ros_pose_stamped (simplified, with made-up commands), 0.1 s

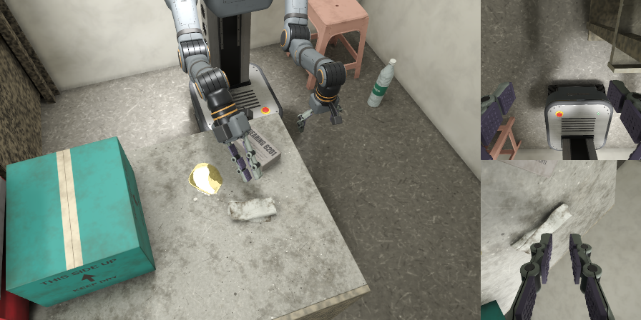R 803 -218 855, 75 17 -64, 39 66 64, 22. L 597 96 669, 0 0 -100, 0 -100 0, 106. Camera 1212 -388 1590, -52 18 -84, 32 95 1
right_pose: {position: {x: 0.8031, y: -0.2176, z: 0.8554}, orientation: {x: 0.334, y: 0.841, z: 0.240, w: 0.352}}
right_gripper: {position: 0.0215}
left_pose: {position: {x: 0.5966, y: 0.0965, z: 0.6685}, orientation: {x: -1.000, y: 0.000, z: 0.001, w: 0.001}}
left_gripper: {position: 0.1060}

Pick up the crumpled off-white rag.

right_pose: {position: {x: 0.8266, y: -0.2310, z: 0.8440}, orientation: {x: 0.129, y: 0.899, z: 0.131, w: 0.397}}
right_gripper: {position: 0.0216}
left_pose: {position: {x: 0.5966, y: 0.0965, z: 0.6687}, orientation: {x: -1.000, y: 0.000, z: 0.001, w: 0.001}}
